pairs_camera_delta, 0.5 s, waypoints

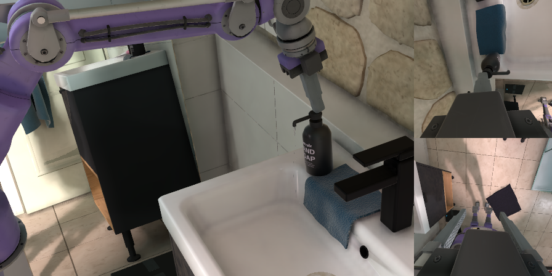R -434 153 515, 11 84 53, -91 30 -28, 80. L 219 -65 1164, 35 74 58, -85 50 -13, 0. Camera 704, -11 -84 -53

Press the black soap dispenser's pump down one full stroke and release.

R: position x=+1 y=+0 z=+0 rotation rx=+0.0 ry=+0.0 rz=+0.1 | L: position x=+1 y=+2 z=+2 rotation rx=+0.1 ry=-0.1 rz=+0.2 grip=+1
